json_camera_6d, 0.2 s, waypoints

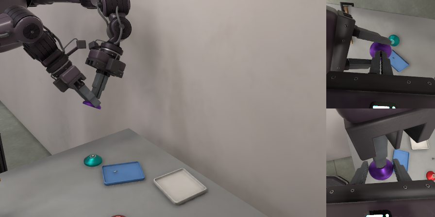R -212 -22 822, 55 70 45, 52 13 -85, 54. L -202 -44 826, -33 94 -5, 60 24 76, 3. Camera 514, 6 -91 -41
{"right": {"position": [-0.212, -0.022, 0.822], "rotation": [0.654, -0.698, 0.291, 0.518, 0.133, -0.845], "gripper": 0.054}, "left": {"position": [-0.202, -0.044, 0.826], "rotation": [-0.734, -0.221, 0.643, 0.597, 0.243, 0.765], "gripper": 0.003}}

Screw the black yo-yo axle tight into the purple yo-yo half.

{"right": {"position": [-0.212, -0.023, 0.823], "rotation": [0.654, -0.698, 0.291, 0.518, 0.133, -0.845], "gripper": 0.045}, "left": {"position": [-0.202, -0.043, 0.825], "rotation": [-0.370, -0.084, 0.925, 0.869, 0.321, 0.377], "gripper": 0.003}}
